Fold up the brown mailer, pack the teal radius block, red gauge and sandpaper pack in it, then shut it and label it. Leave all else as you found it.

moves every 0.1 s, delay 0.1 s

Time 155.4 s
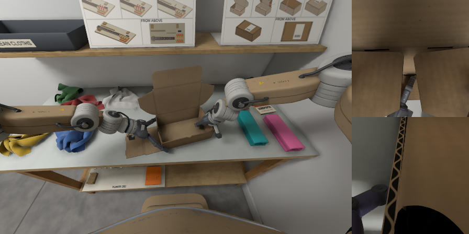C549 R535627345489590542403500474004t500487630i500508629e589536304 L484622328574564521472500596126t500590637i500409636e389551287 E497549

Rt500509495i500490494 Li500505502
Rt500510494i500488493 Lt500492504i500511505
Rt500511493i500486491
Rt500512492i500484490
Rt500514491i500483488 L501498499
hold
L500498499
hold
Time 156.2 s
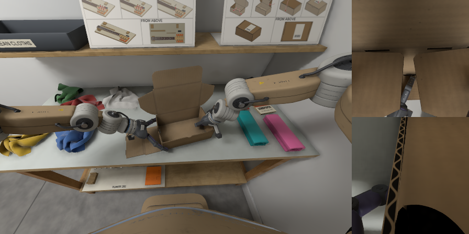C549 R535627345489590542403500474004t500487630i500508629e589536304 L483622328574564521472500596126t500586638i500413637e388551287 E497549

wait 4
Lt500496503i500507505
hold
hold
hold
L501498499
Rt500510494i500486492
R499499500500500500500t500504498i500495497 L501499499
R499499501499499500500t500499500i500501500
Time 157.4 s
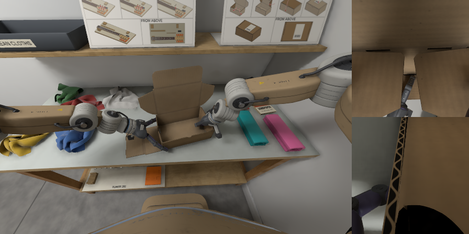C549 R535627345489590542403500474004t500487630i500508629e589536304 L483622328574564521472500596126t500586639i500413638e388551287 E497549

R499499502t500497500i500503500
R499498503t500496499i500504500
R499499503i500503500
R499499503499499500500i500502500 Li500508504
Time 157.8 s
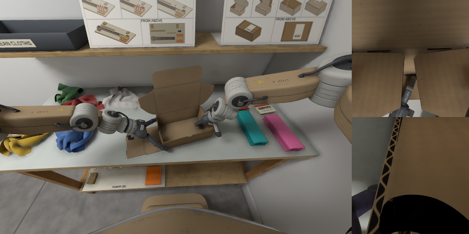C549 R535627346488590541404500473012t500482630i500511629e588536304 L483622328574564521472500596126t500586639i500414639e388551287 E497549

Lt500494503i500510504
R500498500t500504499i500499500 Lt500493504i500511505
R500498499501500500500t500509497i500492496
Rt500513494i500485492 Lt500492504i500511505
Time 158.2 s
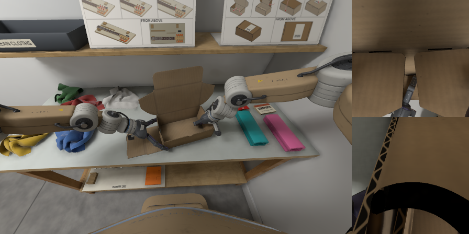C549 R535627347488591540404500473014t500482630i500513629e588536305 L483622328574564521472500596126t500585640i500417640e388551287 E497549

R500499499501500500500t500513493i500484490 Lt500491504i500513505
Rt500512493i500487492 Lt500491504i500514506
R499498498501500500500t500512493 Lt500491504i500516506
Rt500514492i500486492 Lt500490505i500517507
